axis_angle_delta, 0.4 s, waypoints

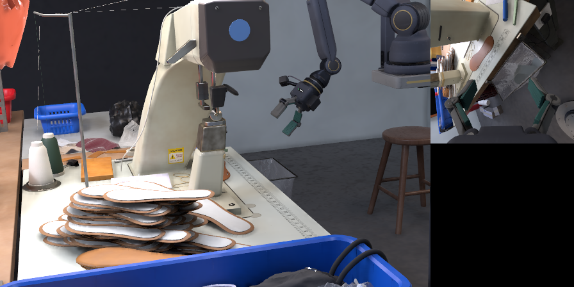R 431 -149 844, 74 12 -66, -49 -57 -65, 96. Camera 1061 1743 1297, -22 -94 -24, -97 24 -5

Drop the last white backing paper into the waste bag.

done
